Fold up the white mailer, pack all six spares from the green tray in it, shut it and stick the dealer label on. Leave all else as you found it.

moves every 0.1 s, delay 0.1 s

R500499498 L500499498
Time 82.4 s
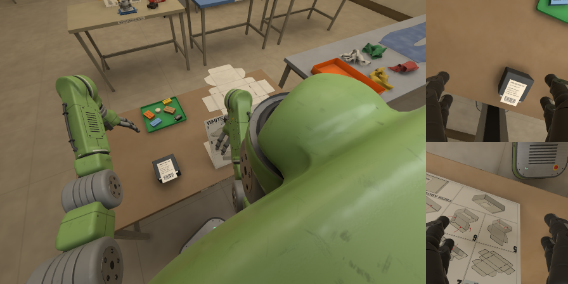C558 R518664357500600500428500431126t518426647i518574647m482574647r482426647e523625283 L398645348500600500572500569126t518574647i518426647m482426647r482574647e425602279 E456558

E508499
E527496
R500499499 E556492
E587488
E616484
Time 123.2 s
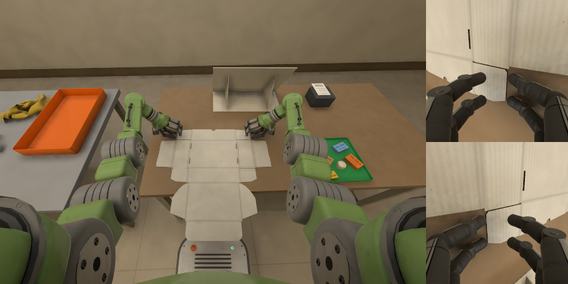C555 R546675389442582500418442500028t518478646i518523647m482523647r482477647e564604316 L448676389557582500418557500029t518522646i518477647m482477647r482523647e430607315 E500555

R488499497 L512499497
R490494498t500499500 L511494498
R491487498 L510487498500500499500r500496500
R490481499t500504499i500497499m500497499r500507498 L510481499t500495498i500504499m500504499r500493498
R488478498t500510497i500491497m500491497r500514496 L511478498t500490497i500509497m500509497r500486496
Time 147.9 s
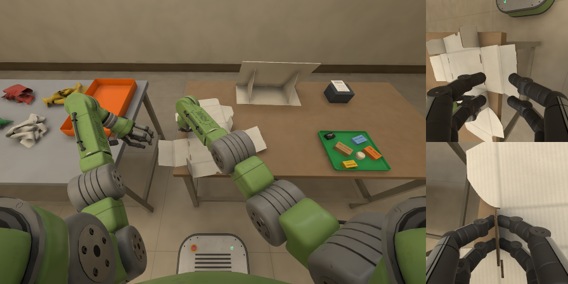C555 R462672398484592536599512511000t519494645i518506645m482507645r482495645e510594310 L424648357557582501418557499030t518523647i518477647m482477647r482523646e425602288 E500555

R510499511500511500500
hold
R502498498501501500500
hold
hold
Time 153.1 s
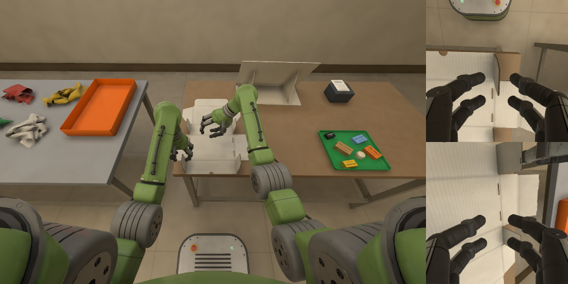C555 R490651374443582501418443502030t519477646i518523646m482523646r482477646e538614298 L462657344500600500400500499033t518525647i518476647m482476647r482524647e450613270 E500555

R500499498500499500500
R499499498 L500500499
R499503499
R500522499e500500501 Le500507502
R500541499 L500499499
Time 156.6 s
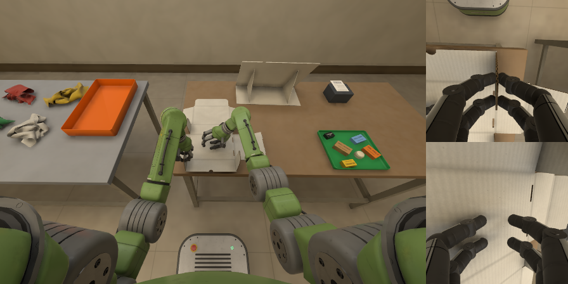C555 R490679377443582501418443499028t518479645i518523646m482523646r482478647e538621301 L463665350499600502400499500000t519506646i518493646m482493647r482506646e451620275 E500555

Rt498475504 L502492535505500499500i500540468r500461468
L502495535507499499500i500539470m500543465r500463469
L503500535508499499500i500538472m500544463r500464471
Rt502488503i500499500m500499500r500488502 L503505534508498499500i500536474m500545462
Rt503502500i500493498m500493498r500505499 L502514531508498499500i500537472m500544464r500464470
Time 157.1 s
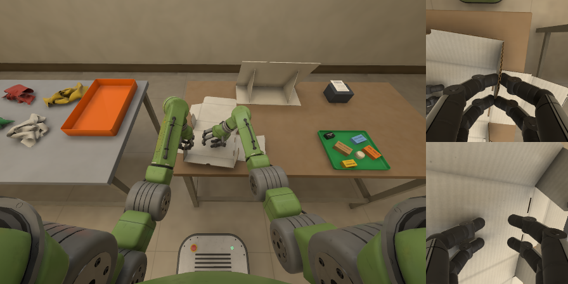C555 R490678378443582503418443497031t515476646i518523646m482523646r482473647e538621301 L463664366499600507400499501000t519508646i518496644m482494646r482501644e453618286 E500555

Rt503508498i500487496m500487496r500514496 L501521524506499499500m500540467
Rt502507498i500486495m500486495r500514496 L500512503503499500500
Rt501498502i500494499m500495499r500503501 L500499482499499500500
Rt501493503i500502501m500502501r500495503 L499494470497499499500
Rt501491505i500506503m500507503r500490505 L499492470497500499500t501476486i500530481m500533478r500473482
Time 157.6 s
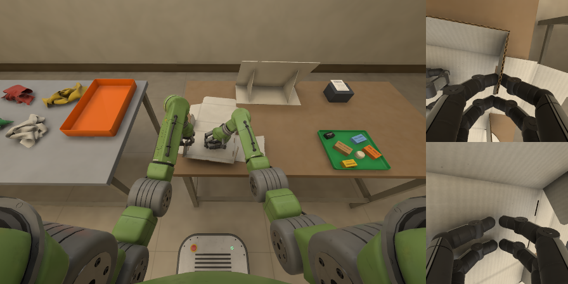C555 R491681375443582501418443499004t518491641i518511643m482510643r482493641e538622299 L463665368499599510400499500000t518508646i518496644m482493646r482501643e452618288 E500555

Rt500489505i500507502m500507502r500487505 L499493480t500491496i500512494m500513494r500490495
Rt500488505i500506502m500506502r500486505 Lt500501500i500501499m500501500r500500501
Rm500504501r500487504 Lt500502500i500501498m500500499r500501501
Ri500503501m500503501r500487504 Lt500502499i500500498m500500499r500502500
Rt500489505r500487504 Lt500502499i500499499m500500499r500502500
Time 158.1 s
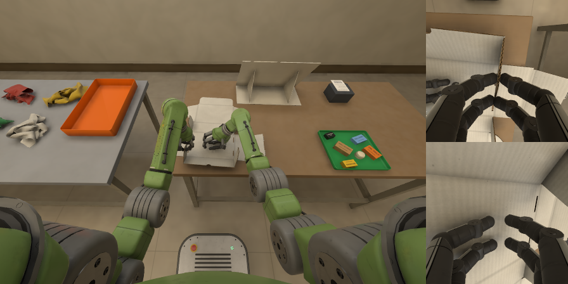C555 R490681375443582501418443499013t519490642i518519646m482519646r482492642e538622299 L463663361500600509400500500001t518510647i518493645m482489647r482502644e452618282 E500555

Rm500502501 Lt500503499i500497499m500498499r500503499
Rt500488505i500502500r500486504 Lt500503499r500503500
Lt500502500m500497500r500504500
Rm500501500 Li500496501m500497500r500507502
L500498500t500503501i500493502m500495500r500510502
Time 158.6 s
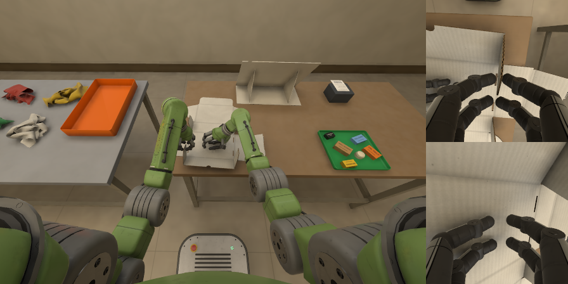C555 R490681375443582501418443499015t519490642i518521646m482521647r482492643e538622299 L463663361500600508400500500007t518514645i518491644m482487646r482506643e452618282 E500555

L500483500t500508501i500489502m500491500r500514503
L500470503t500504501i500494502m500496500r500507502
L500474517505499500500t500507500i500491501m500493500r500509501
L499487533511499500500t500505500m500495500r500507500
L499496543515500500500i500494500r500506500
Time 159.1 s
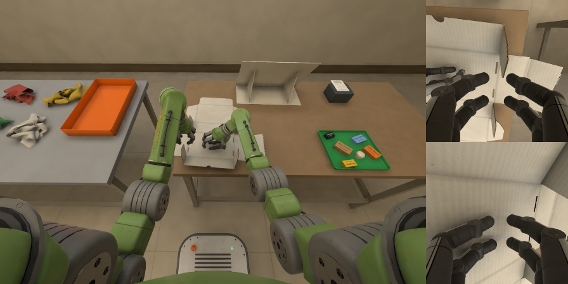C555 R490681375443582501418443499016t519489642i518521646m482521647r482492643e538622299 L463653367500599513400500499025t518521646i518480646m482479646r482520646e452614285 E500555

L499501547517500500500
L498504548518500500500
L498504548519500500500
L498504548519500501500
L498504548519500501500
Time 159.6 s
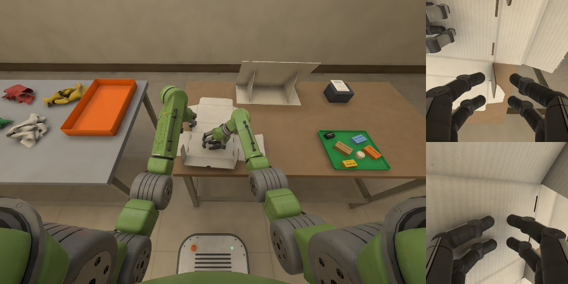C555 R490681375443582501418443499016t519489642i518521646m482521647r482492643e538622299 L462653393500591542400500499033t518524647i518475646m482476646r482524646e453618293 E500555

L498504548519500500500
L498504545518500500500
L499502528512500500500
L500501510
hold
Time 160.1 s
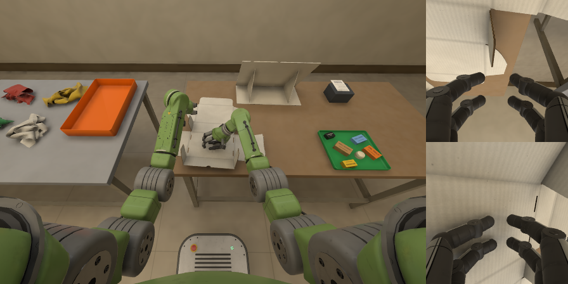C555 R490681375443582501418443499016t519489642i518521646m482521647r482492643e538622299 L461654413500577563400500499033t518524647i518475646m482476646r482524646e453620298 E500555

hold
hold
hold
L499502501
hold
hold
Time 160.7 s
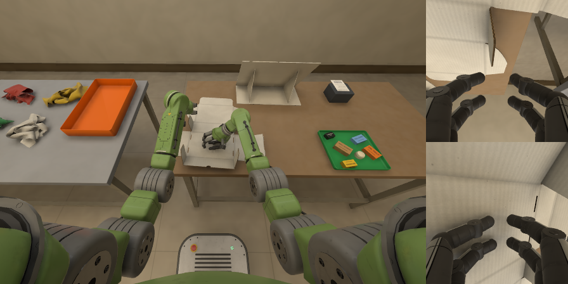C555 R490681375443582501418443499016t519489642i518521646m482521647r482492643e538622299 L461655413500577564400500499033t518524647i518475646m482476646r482524646e453621298 E500555

hold
R500514496 L506506510500505500500
R500517496 L510513518500509500500
L508520514500507500500
R500517496 L502526504
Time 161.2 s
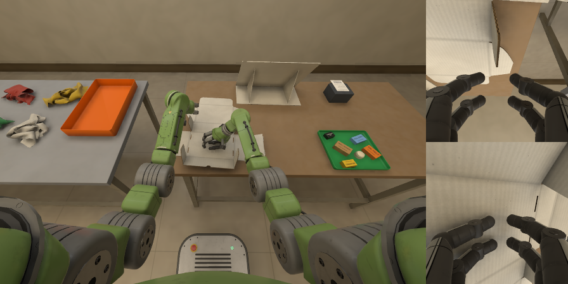C555 R490682376443582501418443499015t519491641i518521646m482521647r482493642e538622300 L464658418505577564400500507033t518524647i518475646m482476646r482524646e453620302 E500555

L499528499
L499526498
L500517499
L500507500
hold
